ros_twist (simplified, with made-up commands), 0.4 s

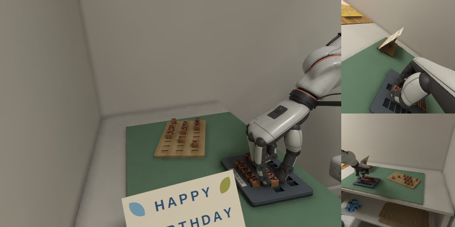R 522 17 50, 3 3 -100, 99 -15 3, 10, tips 22 42 177, 23 81 178, 9 65 89, -15 61 79, -31 59 72. Base. Camera 890 456 431, -25 -91 -34, -95 30 -9

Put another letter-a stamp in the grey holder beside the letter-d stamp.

twist: {linear: {x: -0.006, y: 0.000, z: 0.030}, angular: {x: 0.00, y: 0.00, z: 0.00}}
gripper: {position: 0.019}
thumb: {thumb_x: -0.001, thumb_y: -0.022, thumb_z: 0.000}
index: {index_x: -0.003, index_y: 0.031, index_z: 0.001}
middle: {middle_x: 0.000, middle_y: -0.002, middle_z: 0.009}
ring: {ring_x: -0.001, ring_y: -0.002, ring_z: 0.005}
little: {little_x: -0.002, little_y: -0.002, little_z: 0.004}
cmd_vel: {linear: {x: 0.000, y: 0.000}, angular: {z: 0.000}}
